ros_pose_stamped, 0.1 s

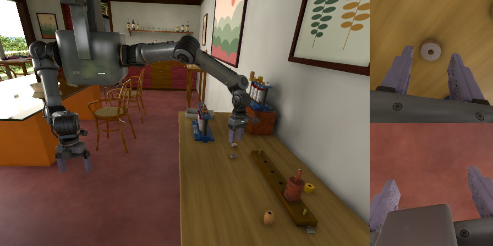R 461 42 784, 0 0 -100, 0 -100 0, 94. L 283 772 847, 0 0 -100, 51 -86 0, 48. Base. Camera 1138 466 1303, -92 4 -40, 3 100 4
right_pose: {position: {x: 0.4612, y: 0.0424, z: 0.7836}, orientation: {x: -1.000, y: 0.000, z: 0.000, w: 0.000}}
right_gripper: {position: 0.0940}
left_pose: {position: {x: 0.2835, y: 0.7724, z: 0.8465}, orientation: {x: -0.965, y: -0.262, z: 0.000, w: 0.001}}
left_gripper: {position: 0.0475}
base: {forward: 0.0000, left: 0.0000, turn_left: 0.000}

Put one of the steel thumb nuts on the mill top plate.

right_pose: {position: {x: 0.4612, y: 0.0422, z: 0.7835}, orientation: {x: -1.000, y: 0.000, z: 0.000, w: 0.000}}
left_pose: {position: {x: 0.2828, y: 0.7722, z: 0.8261}, orientation: {x: -0.965, y: -0.262, z: 0.000, w: 0.001}}
base: {forward: 0.0000, left: 0.0002, turn_left: 0.000}
